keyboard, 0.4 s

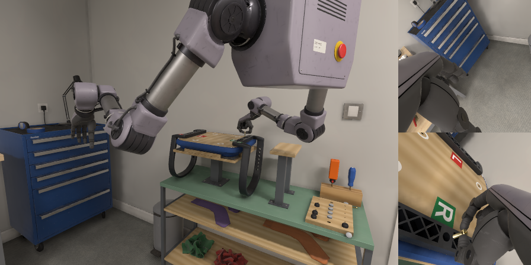R 280 223 1285, 9 97 20, -69 -8 72, 1, tips 16 33 108, 21 54 110, 5 44 69, -11 41 61, -27 39 55. L -437 197 853, 0 100 0, 55 0 -83, 96, tips 15 12 123, 26 -105 124, 5 -106 125, -16 -106 122, -40 -102 103. Base. Camera 1263, 0 17 99, 100 -2 0

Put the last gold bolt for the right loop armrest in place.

R> a3 f9 s7 i1 l1 x1
